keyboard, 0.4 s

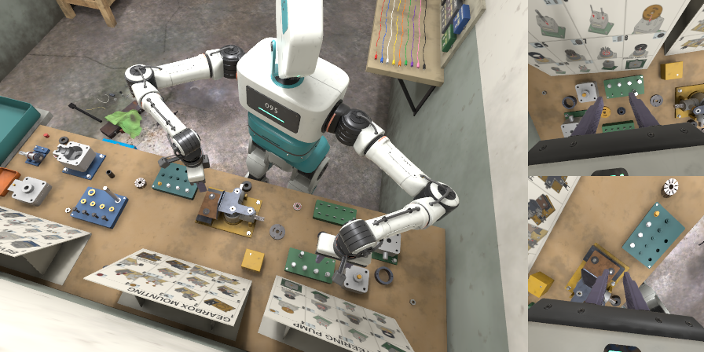R -203 941 469, 0 100 0, -23 0 97, 35. L 215 878 183, 0 100 0, -96 0 27, 60. Base. Camera 1090, 2 88 47, 100 -2 0

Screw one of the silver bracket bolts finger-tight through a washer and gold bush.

R> a51 r1 w17 q39 x10
